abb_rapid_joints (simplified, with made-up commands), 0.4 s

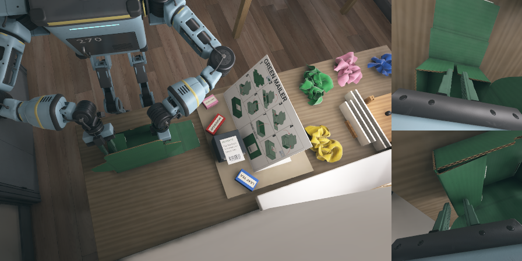R joints 94 29 -89 109 44 -73 80, 524 -51 93, 49 18 -85, -12 98 14, 28. L joints 100 38 -90 101 76 -82 -19, 495 173 78, 5 -1 -100, 99 13 5, 20. Torso joints 437. Base. Camera 862 177 1095, -34 13 -93, 20 98 7
T_ROB_R: MoveAbsJ [94.1,28.6,-88.9,108.6,43.6,-72.9,80.2], v10, fine, tool0;
T_ROB_R: g_MoveTo 28.1;
T_ROB_L: MoveAbsJ [99.8,38.3,-90.5,101.4,75.6,-82.0,-18.6], v10, fine, tool0;
T_ROB_L: g_MoveTo 20.2;
Set_torso [436.6];
Set_base [0.0,0.0,0.0];

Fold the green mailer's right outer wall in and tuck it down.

T_ROB_R: MoveAbsJ [93.4,27.6,-89.7,106.8,43.1,-73.2,79.8], v40, fine, tool0;
T_ROB_R: g_MoveTo 28.0;
T_ROB_L: MoveAbsJ [99.2,38.1,-90.9,100.5,75.4,-81.5,-19.1], v20, fine, tool0;
T_ROB_L: g_MoveTo 21.0;
Set_base [0.0,0.1,0.0];
